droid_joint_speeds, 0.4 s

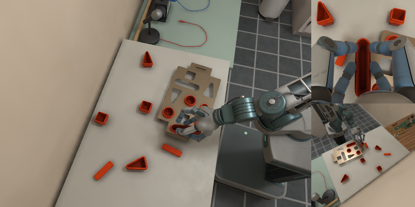R joints -19 -22 -18 137 19 23 149, 561 225 134, 64 17 -75, -34 -82 -47, 40, tips 0 -28 157, 29 0 156, 0 31 157, -32 0 157. Torso joints 542. Base. Camera 584 534 961, 13 -41 -91, -95 -32 1

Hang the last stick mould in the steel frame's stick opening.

[0.51, 0.05, -0.16, 0.12, -0.19, 0.01, -0.14, 0.77, 0.000, 0.000, 0.000, 0.000, 0.000, 0.000, 0.000, 0.000, 0.000, 0.000, 0.000, 0.000, 0.001, 0.000, 0.000, 0.000]
